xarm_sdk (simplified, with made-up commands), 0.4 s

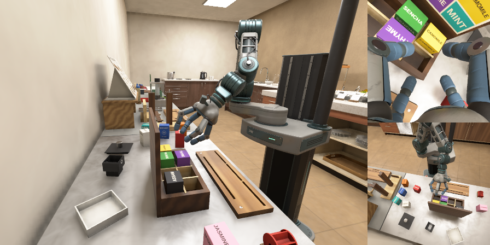R 532 -39 140, 64 -22 -73, -33 -94 0, 67, tips 0 -44 157, 42 0 157, 0 43 157, -46 0 158. Camera 870 507 376, -49 -82 -28, -86 51 2
arm.set_servo_cartesian([531.9, -38.6, 140.2, -179.7, -43.0, -19.6])
arm.set_gripper_position(356)
arm.move_thumb(0.0, -43.6, 157.3)
arm.move_index(42.1, 0.0, 156.9)
arm.move_middle(0.0, 42.7, 157.5)
arm.move_ring(-45.7, 0.0, 157.5)

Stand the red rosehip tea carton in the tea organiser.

arm.set_servo_cartesian([485.6, -128.2, 142.5, -179.7, -40.4, -23.6])
arm.set_gripper_position(362)
arm.move_thumb(0.0, -43.9, 157.2)
arm.move_index(42.8, 0.0, 156.8)
arm.move_middle(0.0, 43.0, 157.4)
arm.move_ring(-44.2, 0.0, 157.2)
